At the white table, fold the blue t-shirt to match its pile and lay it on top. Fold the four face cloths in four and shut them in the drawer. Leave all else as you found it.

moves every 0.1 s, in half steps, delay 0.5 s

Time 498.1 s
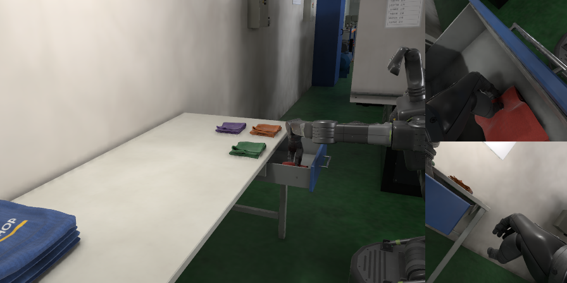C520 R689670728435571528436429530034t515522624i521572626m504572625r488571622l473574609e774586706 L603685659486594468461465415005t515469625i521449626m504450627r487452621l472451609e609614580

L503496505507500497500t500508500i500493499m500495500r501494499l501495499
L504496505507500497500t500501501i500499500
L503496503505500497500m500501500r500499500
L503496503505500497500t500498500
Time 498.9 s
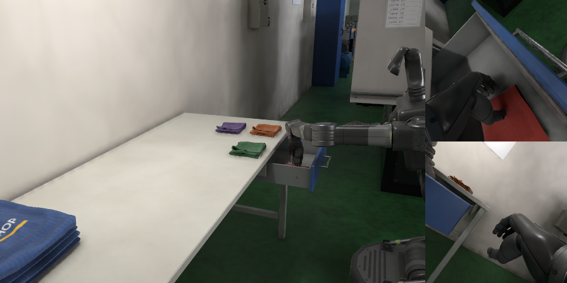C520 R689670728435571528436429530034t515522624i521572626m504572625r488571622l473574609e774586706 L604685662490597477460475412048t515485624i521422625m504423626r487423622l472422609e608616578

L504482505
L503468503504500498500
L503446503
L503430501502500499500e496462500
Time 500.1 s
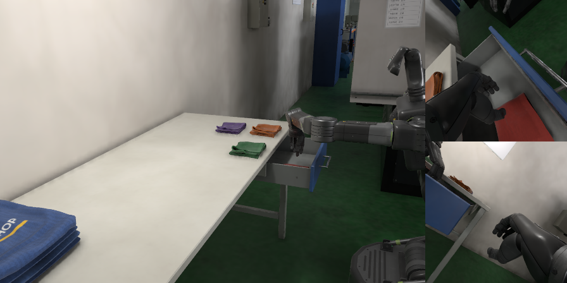C520 R689670728435571528436429530034t515522624i521572626m504572625r488571622l473574609e774586706 L605667665493599486459484410045t515483624i521423625m504423625r487423622l472422609e606608575

L500422496498500501500
L500426496
L500438496498500501500
L500454496
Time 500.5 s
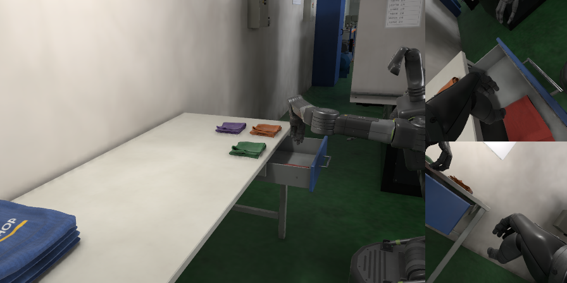C520 R689670728435571528436429530034t515522624i521572626m504572625r488571622l473574609e774586706 L605650665493599486459484410045t515483624i521423625m504423625r487423622l472422609e606598575

L501476497
L501490497
hold
hold
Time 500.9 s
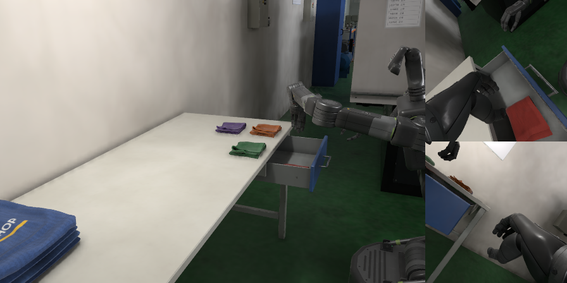C520 R689670728435571528436429530034t515522624i521572626m504572625r488571622l473574609e774587706 L605634665493599485459484410045t515483624i521423625m504423625r487423622l472422609e608591576

B502498500
B510493500
B521486501
B532478501
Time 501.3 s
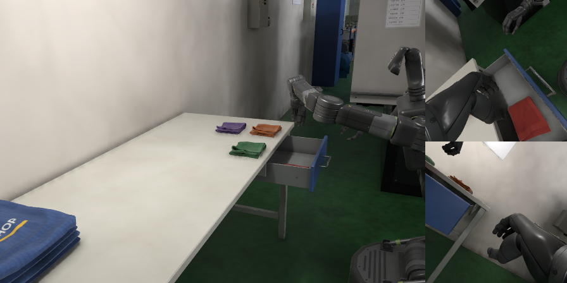C520 R689670728435571528436429530034t515522624i521572626m504572625r488571622l473574609e774587706 L605630665493599485459483410045t515483624i521423625m504423625r487423622l472422609e609590576

B541472502
B548467502
B553464502
B554463502
B554464502
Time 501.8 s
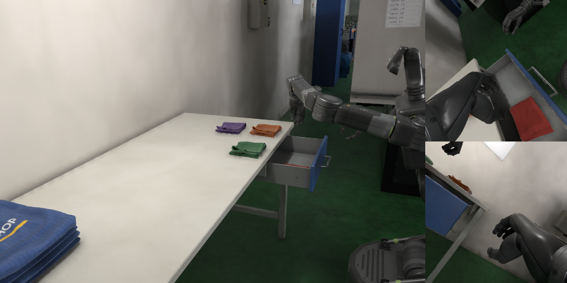C520 R687669731435570529436429530034t515522624i521572626m504572625r488571622l473574609e771587711 L603629668492599485459483410045t515483624i521423625m504423625r487423622l472422609e606590580

B552465502
B546469502
B537474502
B528480501
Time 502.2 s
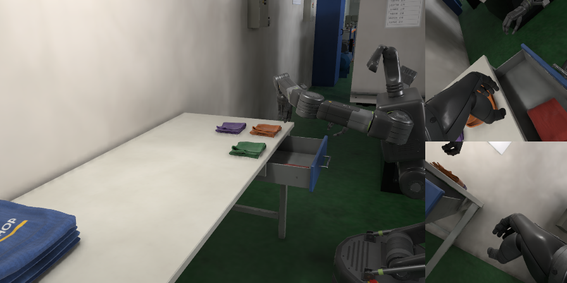C520 R674670751435571528436429530034t515522624i521572626m504572625r488571622l473574609e759587731 L591630688493599485460483410045t515483624i521423625m504423625r487423622l472422609e595590599

B518488500
hold
hold
hold
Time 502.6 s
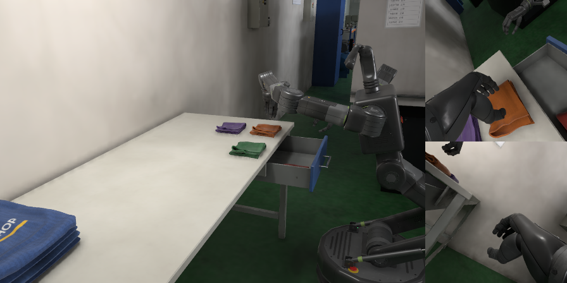C520 R658670776435571527435429529034t515522624i521572626m504572625r488571622l473574609e742586757 L575631711493599484460483410045t515483624i521423625m504423625r487423622l472422609e579590624

hold
hold
hold
hold
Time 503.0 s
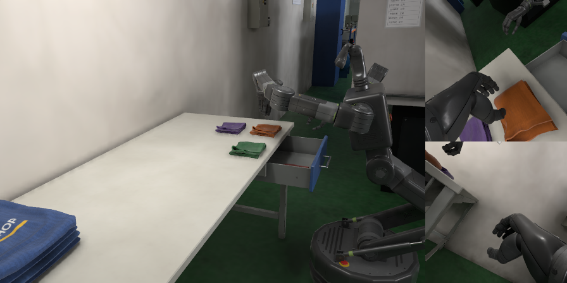C520 R654670782435571527435429529034t515522624i521572626m504572625r488571622l473574609e739586761 L571630718493599484460483410045t515483624i521423625m504423625r487423622l472422609e575590628

hold
hold
hold
hold
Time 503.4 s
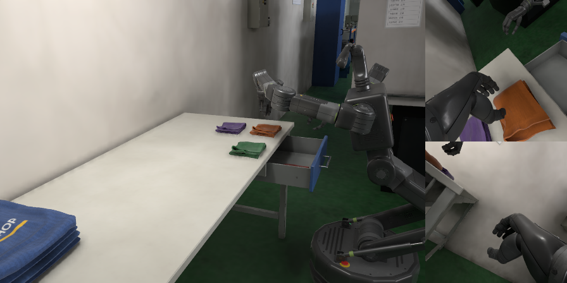C520 R654670781435571527436429529034t515522624i521572626m504572625r488571622l473574609e739587761 L571630717493599485460483410045t515483624i521423625m504423625r487423622l472422609e576590629

L504504500
L510510502498498501500
L514520507496498502500
L515526509496498502500
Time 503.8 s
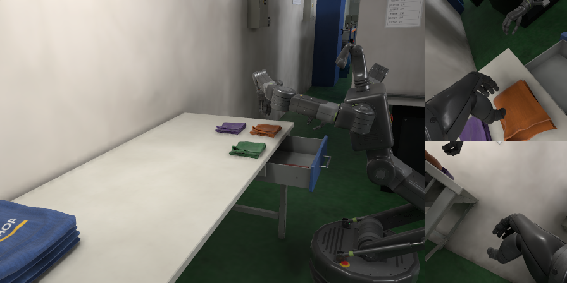C520 R654670782435571527436429529034t515522624i521572626m504572625r488571622l473574609e739586761 L571630717493599485460483410045t515483624i521423625m504423625r487423622l472422609e576590629

L515532509496498502500
L513532505
L511532504
L507532501500498500500
L504534500
